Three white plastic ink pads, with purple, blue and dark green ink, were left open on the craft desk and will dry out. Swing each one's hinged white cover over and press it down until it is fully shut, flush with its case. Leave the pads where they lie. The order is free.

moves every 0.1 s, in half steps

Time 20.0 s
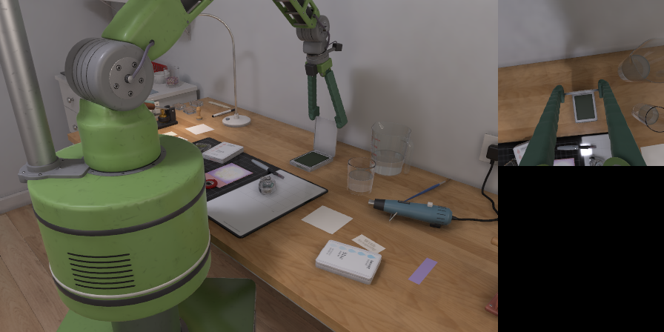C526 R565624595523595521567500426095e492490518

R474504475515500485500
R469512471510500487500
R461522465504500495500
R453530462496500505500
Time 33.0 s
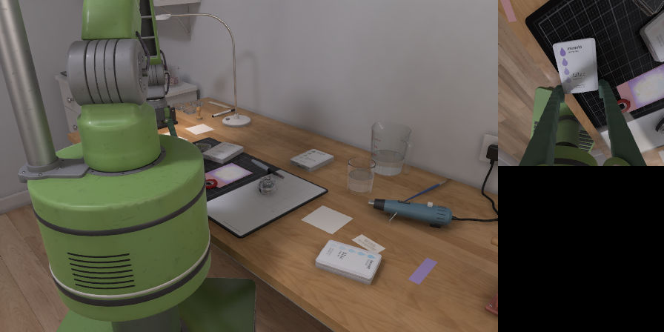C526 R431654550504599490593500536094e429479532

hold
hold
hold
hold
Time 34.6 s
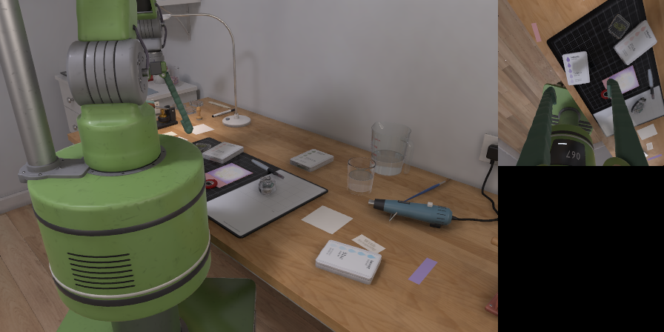C526 R431620558504600491593500536140e430459510

R500482509
hold
hold
hold
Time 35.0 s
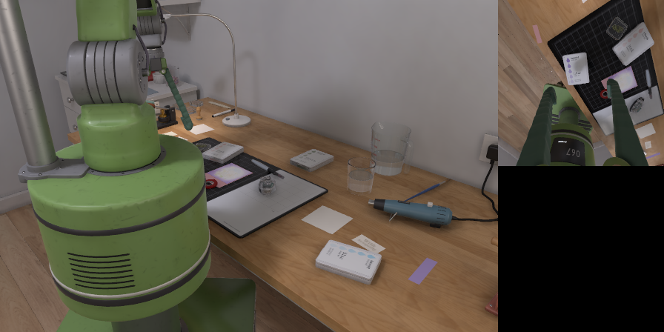C526 R431619558504599491593500536140e431459509

hold
hold
hold
hold
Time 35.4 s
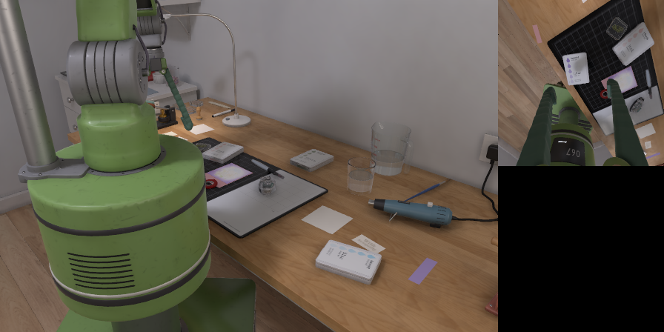C526 R431619558504599491593500536140e431459509

hold
hold
hold
hold
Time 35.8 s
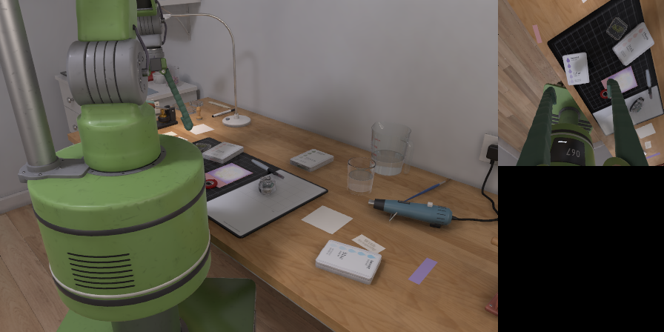C526 R431619558504599491593500536140e431459509

done
